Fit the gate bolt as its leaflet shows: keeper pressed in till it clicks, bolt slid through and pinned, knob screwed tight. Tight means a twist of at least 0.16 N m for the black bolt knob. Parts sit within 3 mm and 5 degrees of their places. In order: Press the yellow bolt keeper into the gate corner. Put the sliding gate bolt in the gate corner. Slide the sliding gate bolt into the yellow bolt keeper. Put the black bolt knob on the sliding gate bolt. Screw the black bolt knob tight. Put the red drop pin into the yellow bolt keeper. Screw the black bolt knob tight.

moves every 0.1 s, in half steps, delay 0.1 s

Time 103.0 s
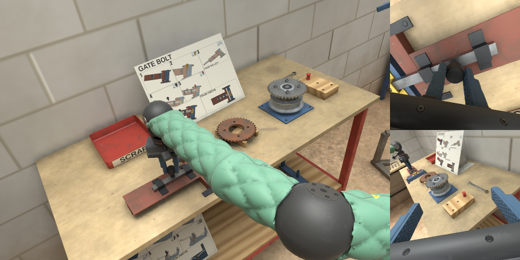C538 R681617558404527494496508600110e771717531 L463672423500600500400500506027e536602319

L502498499500554500500e481568502
L500498497500590500500e478590497
L498498494502606499500
L499496496502606499500
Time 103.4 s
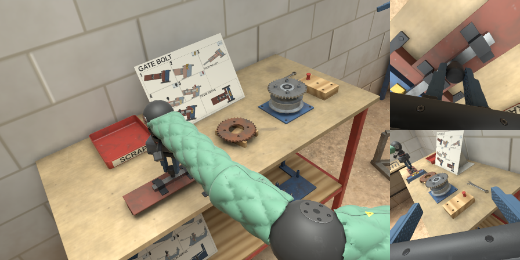C538 R681617558404527494496508600110e771717531 L463672423500600499410500543027e534613317

L503498498500608500500
L502498499500608500500
L502498499500610500500
L502498499500608500500
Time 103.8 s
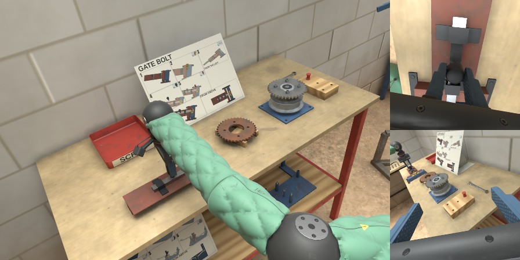C538 R681617558404527494496508600110e771717531 L463672423500600499478501598027e533618317

L500498497501608502500e497510515
L500498497501608502500
L500498497500610500500
L500498497500608500500
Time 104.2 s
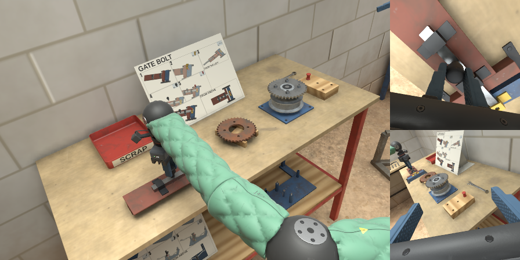C538 R681617558404527494496508600110e771717531 L463672423500600500556500583027e532619316

L502498499500606500500
L502498499500608500500e498508517
L502498499500608500500
L502498499500608500500
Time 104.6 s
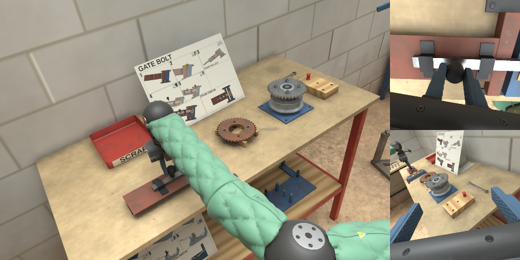C538 R681617557404527494496507600110e771717531 L463672423500600500597500526027e532620316

L500498497500606500500
L500498497500606500500
L502498499500608500500e500508513
L502498499500610500500
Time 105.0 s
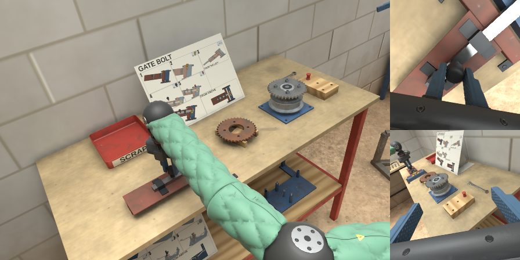C538 R681617558404527494496508600110e771717531 L463672423500600500585500448027e532622316

L502498499500610500500
L500498497502608499500
L500498497502608499500
L502498496500606500500e498506517
